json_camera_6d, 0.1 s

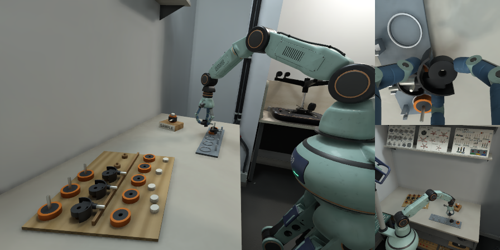R 105 -20 1129, -8 96 28, -61 -27 75, 44, tips 0 -31 146, 26 15 146, -25 15 145. Base. Camera 391, 9 -95 -29
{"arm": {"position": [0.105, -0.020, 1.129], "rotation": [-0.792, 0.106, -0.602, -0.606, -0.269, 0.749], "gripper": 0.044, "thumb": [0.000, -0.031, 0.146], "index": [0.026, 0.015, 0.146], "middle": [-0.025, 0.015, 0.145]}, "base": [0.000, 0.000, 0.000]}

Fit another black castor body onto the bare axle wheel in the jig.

{"arm": {"position": [0.137, -0.032, 1.167], "rotation": [-0.759, 0.121, -0.640, -0.645, -0.271, 0.714], "gripper": 0.029, "thumb": [0.000, -0.014, 0.139], "index": [0.004, 0.002, 0.135], "middle": [-0.003, 0.004, 0.135]}, "base": [0.000, 0.000, 0.000]}
